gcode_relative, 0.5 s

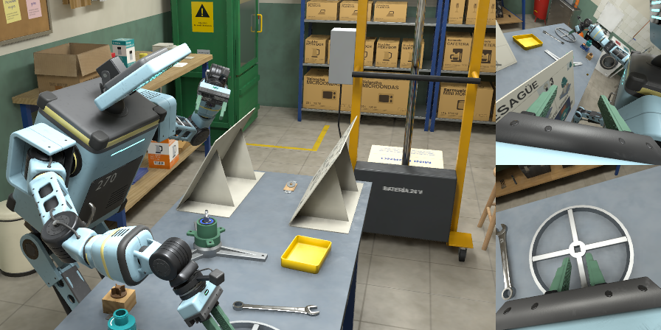R 752 -459 59, 58 9 -81, 16 -99 0, 28. L 281 316 301, 28 -85 -45, -86 -43 28, 77. Base. Camera 1242 -1359 847, -41 84 -36, 90 44 0

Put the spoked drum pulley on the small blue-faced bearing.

T1 G91 G1 X-0.2 Y1.2 Z-27.6
